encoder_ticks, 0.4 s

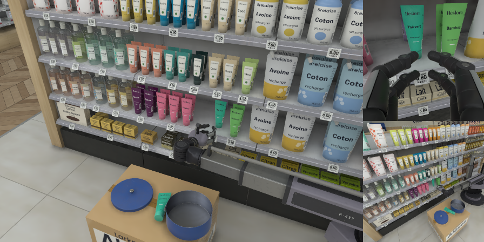R joints 49 152 152 97 97 1, 361 -726 527, -83 -55 -12, -55 83 0, 14, tips 18 -15 147, 18 15 147, -18 15 147, -18 -15 146. Torso joints 227. Camera 916 318 1353, -30 -78 -55, -93 36 0
2605,152,152,3152,3155,2060,14,18,-15,147,18,15,147,-18,15,147,-18,-15,146,227

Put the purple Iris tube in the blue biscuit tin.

2626,158,158,3151,3120,2056,14,18,-15,147,18,15,147,-18,15,147,-18,-15,147,227
